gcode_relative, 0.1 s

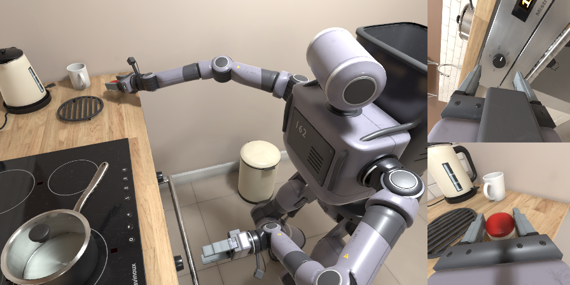R 702 -637 972, 71 -66 -24, -68 -73 1, 60. L 515 156 808, 100 -1 -1, -1 -25 -97, 75. Camera 615 562 1593, -22 -73 -65, -96 29 0

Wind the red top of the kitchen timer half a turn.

T1 G91 G1 X0.0 Y0.3 Z0.0 A-0.1 B0.0 C-2.9 S50.4
T2 G91 G1 X0.0 Y0.1 Z0.0
